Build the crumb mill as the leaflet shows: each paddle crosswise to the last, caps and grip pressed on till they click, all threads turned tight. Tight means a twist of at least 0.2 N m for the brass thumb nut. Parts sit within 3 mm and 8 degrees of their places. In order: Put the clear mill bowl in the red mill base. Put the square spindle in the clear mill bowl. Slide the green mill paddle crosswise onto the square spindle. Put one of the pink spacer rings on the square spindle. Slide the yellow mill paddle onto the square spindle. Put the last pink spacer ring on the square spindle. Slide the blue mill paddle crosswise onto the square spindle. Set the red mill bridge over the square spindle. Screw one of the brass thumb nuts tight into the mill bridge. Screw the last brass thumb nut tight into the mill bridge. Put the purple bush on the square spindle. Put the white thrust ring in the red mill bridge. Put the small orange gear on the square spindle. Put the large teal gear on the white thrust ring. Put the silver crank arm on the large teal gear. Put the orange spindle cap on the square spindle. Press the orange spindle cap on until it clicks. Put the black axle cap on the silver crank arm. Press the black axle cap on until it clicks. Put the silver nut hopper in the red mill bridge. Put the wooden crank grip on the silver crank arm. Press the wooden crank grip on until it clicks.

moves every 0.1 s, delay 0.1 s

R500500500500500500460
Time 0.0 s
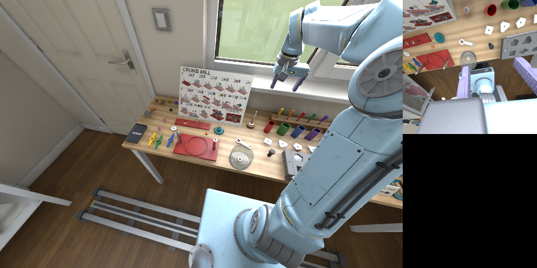C554 R573583369500600500597500477072e568524288

R499498499500500500460
R497494497500500500460
R493498493500500500460
R489509490500500500469
R484522485
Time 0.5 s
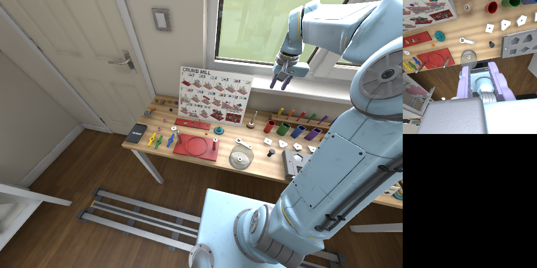C554 R570584366500600500597500477017e566523286

R480532480
R475538476
R472542474
R471544472
R471544472
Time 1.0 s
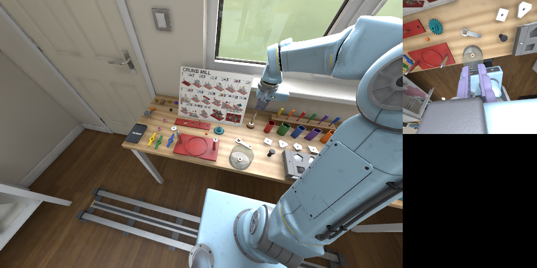C554 R557605353500600500597500477014e561520279

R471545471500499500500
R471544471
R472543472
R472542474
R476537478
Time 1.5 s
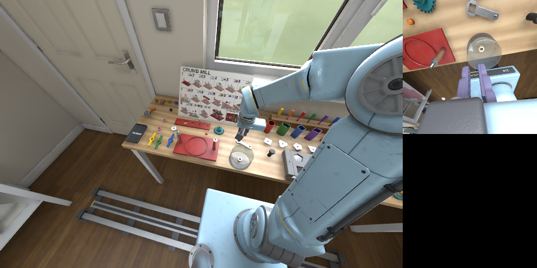C554 R542629338500600500597500478014e557521281

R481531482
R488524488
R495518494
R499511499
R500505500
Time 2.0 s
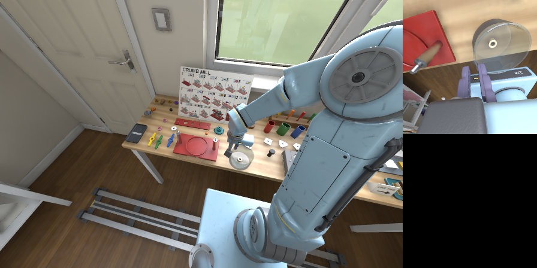C554 R536641332500600500597500478014e555523288

hold
R500500500
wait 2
R502494500500499500500
R506489500501498500500
R514491500501497500500
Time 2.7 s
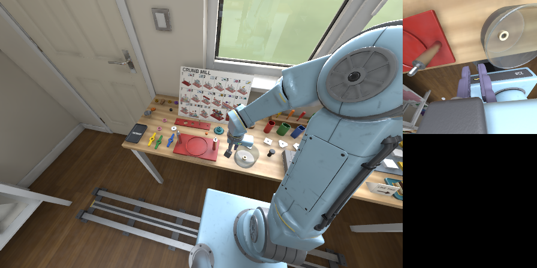C554 R536639332500600500598500479014e556522286

R523496499500495500500
R534500500499492500500
R543502500500491500500
R546503500500490499500
R545503499500490499500
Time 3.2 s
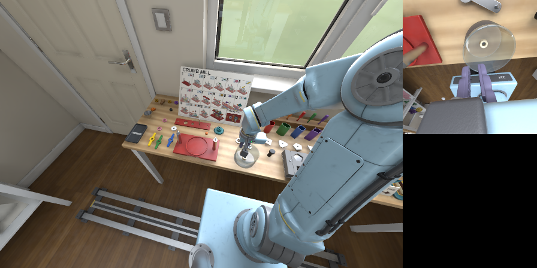C554 R553638332500600500600500491014e563522283

R536503500500492500500e520502499
R526505500500494500500
R515508500
R507510500500498499500
R502508500
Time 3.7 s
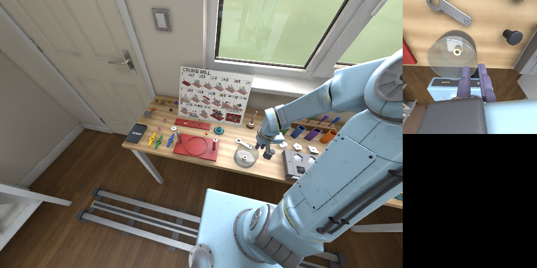C554 R568641332500600500600500503014e571524285

hold
hold
hold
hold
R502507498
R504514496
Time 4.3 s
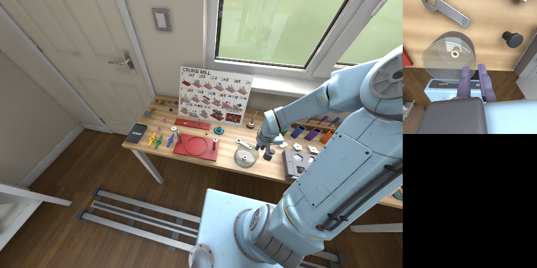C554 R568643332500600500600500504014e571524287

R503520496
R501521498
R501517500
R502512500
R502506500
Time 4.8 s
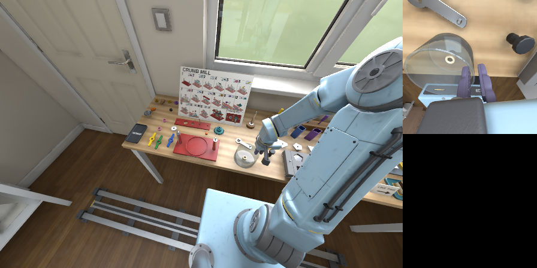C554 R570653331500600500600500504014e573528295

hold
R500500500
hold
R500500500500500500486
hold
hold
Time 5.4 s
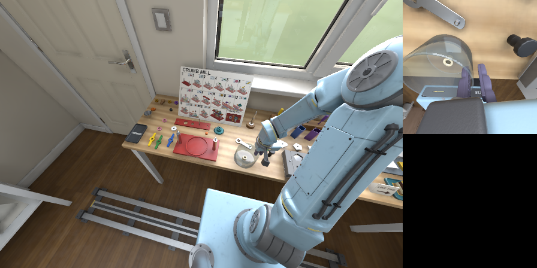C554 R570654331500600500600500504007e573529296

hold
hold
hold
R500499500
R500492500
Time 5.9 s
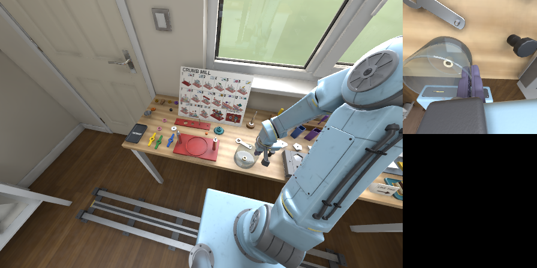C554 R570654331500600500600500504003e573529295

R500482500
R498471500
R496465501500499501500
R489463503500498501500
R481465506500497500500
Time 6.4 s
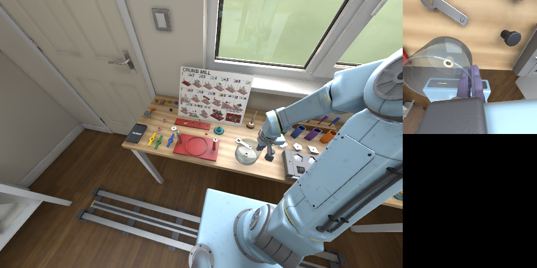C554 R568639331500600500600500505003e569522282

R472461510500497500500
R464458512500497500500
R458462514500496500500
R452469516500495501500
R447479518500494501500
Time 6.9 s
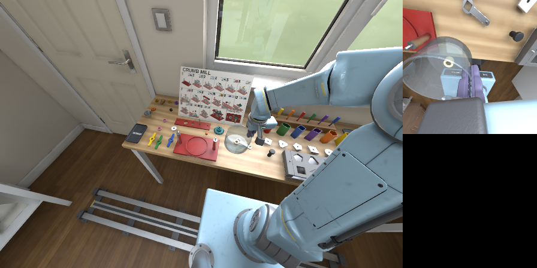C554 R548619338501600500599499513003e559519273

R444488519500494500500
R444496520500494500500
R444499520500494501500
R448506518500495501500
R455513515500495501500e493515537
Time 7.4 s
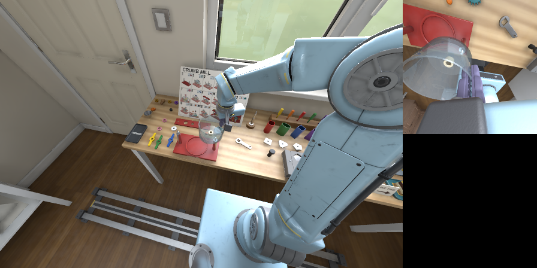C554 R518616348501600500597499523003e555523288

R464526513500495501500
R474537510
R485542505500498500500
R495540502
R500531500
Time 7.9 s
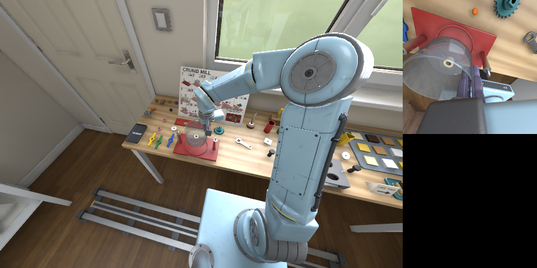C554 R506635352501600500596499529003e550533307

R501519500501499500500
R501509499
hold
hold
R500499500
R500499500499500501500
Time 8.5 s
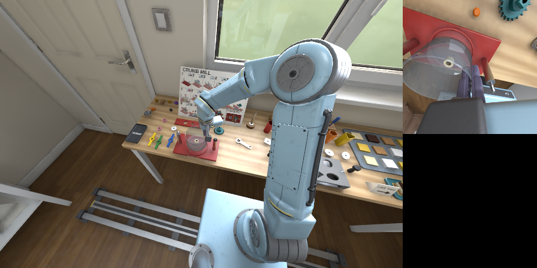C554 R506640352501600501596499530003e549534309

hold
R500500500
hold
R500501500
R500507501501500500500
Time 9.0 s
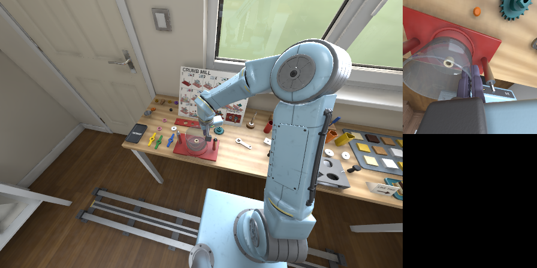C554 R506641352500600500596500530003e549535310

R500514502
R500516501
R500514501
R500511500
R500508500
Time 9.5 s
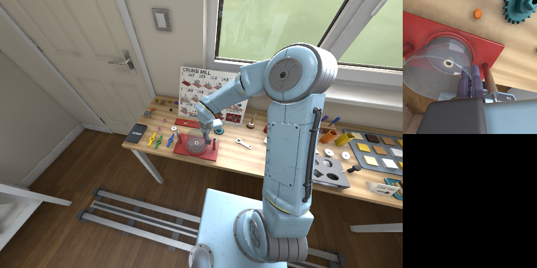C554 R506648353501600501596499530003e547538314

R500504500
R500501500
hold
hold
R500500500500500500515
hold
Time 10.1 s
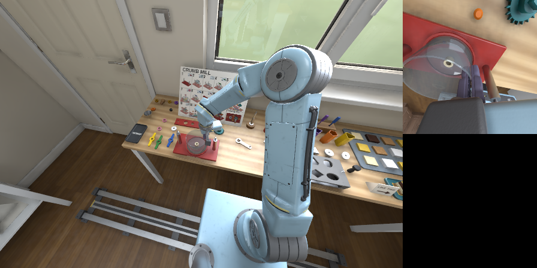C554 R506649353501600501596499530003e547538314

hold
hold
R500499500
R499495500
R498488499
